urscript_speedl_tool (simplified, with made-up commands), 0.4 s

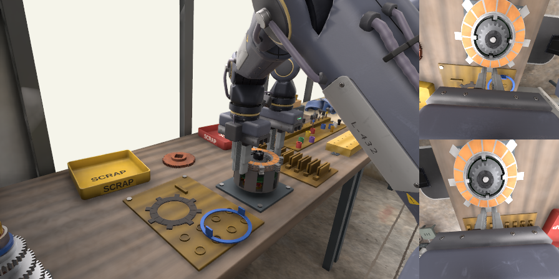R 183 288 658, 0 100 0, -69 0 72, 11. L 82 288 562, 0 100 0, 69 0 -72, 11. Base. Camera 377, 1 37 93, 100 -4 0

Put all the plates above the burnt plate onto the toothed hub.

right: speedl(in_tool([0.000, -0.001, 0.030, 0.00, 0.00, 0.00]), a=5)
right: rq_move(255)
left: speedl(in_tool([-0.001, 0.000, 0.030, 0.00, 0.00, 0.00]), a=5)
left: rq_move(254)
set_base([0.000, 0.000, 0.000])
